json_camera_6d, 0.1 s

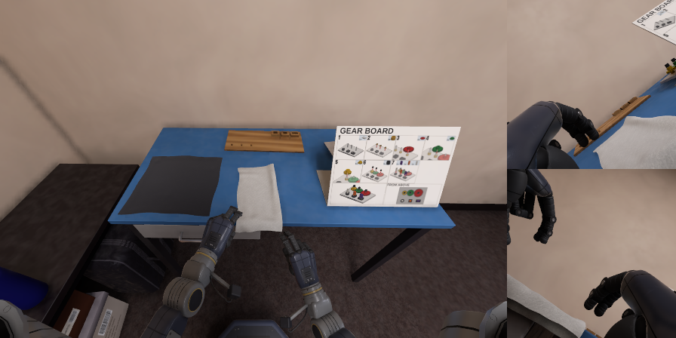R 105 250 648, -30 -33 89, -13 -91 -39, 52, tips 15 14 124, 23 80 125, 6 81 126, -10 40 66, -21 39 59. L -60 177 621, 26 0 97, -24 97 7, 53, tips 15 -13 125, 24 -81 126, 6 -81 125, -10 -40 66, -22 -39 60. Base. Head 0 46. Camera 1478, 0 -70 -72
{"right": {"position": [0.105, 0.250, 0.648], "rotation": [-0.946, 0.233, -0.226, -0.133, -0.913, -0.386], "gripper": 0.052, "thumb": [0.015, 0.014, 0.124], "index": [0.023, 0.080, 0.125], "middle": [0.006, 0.081, 0.126], "ring": [-0.010, 0.040, 0.066], "little": [-0.021, 0.039, 0.059]}, "left": {"position": [-0.060, 0.177, 0.621], "rotation": [0.937, 0.247, -0.248, -0.238, 0.969, 0.065], "gripper": 0.053, "thumb": [0.015, -0.013, 0.125], "index": [0.024, -0.081, 0.126], "middle": [0.006, -0.081, 0.125], "ring": [-0.010, -0.040, 0.066], "little": [-0.022, -0.039, 0.060]}, "base": [0.000, 0.000, 0.000], "head": [0.002, 0.799]}

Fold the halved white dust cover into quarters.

{"right": {"position": [0.104, 0.250, 0.648], "rotation": [-0.946, 0.233, -0.226, -0.134, -0.913, -0.384], "gripper": 0.052, "thumb": [0.015, 0.013, 0.124], "index": [0.023, 0.080, 0.125], "middle": [0.006, 0.081, 0.126], "ring": [-0.010, 0.041, 0.066], "little": [-0.021, 0.039, 0.060]}, "left": {"position": [-0.063, 0.201, 0.622], "rotation": [0.937, 0.250, -0.245, -0.205, 0.959, 0.198], "gripper": 0.054, "thumb": [0.015, -0.012, 0.125], "index": [0.024, -0.081, 0.126], "middle": [0.006, -0.082, 0.125], "ring": [-0.010, -0.040, 0.066], "little": [-0.021, -0.039, 0.060]}, "base": [0.000, 0.000, 0.000], "head": [0.003, 0.799]}
